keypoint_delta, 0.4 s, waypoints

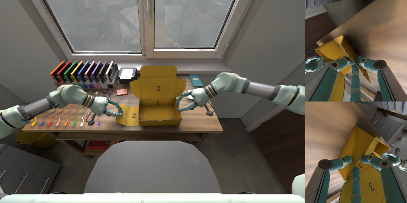R 148 468 364, -71 70 -2, -70 -71 -3, 25, tips 0 -20 147, 17 10 147, -18 10 147. L -179 499 346, 70 71 8, -71 70 -3, 0, tips 0 9 146, 5 -5 146, -5 -5 147. Base. Head 0 49. Camera 537, 0 76 65, 100 0 0

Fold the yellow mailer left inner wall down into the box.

R500504499498497500504504501t500500500i500495499m502496499 L580422503390555496451547498t500477485i473518476m528518474 B500500500
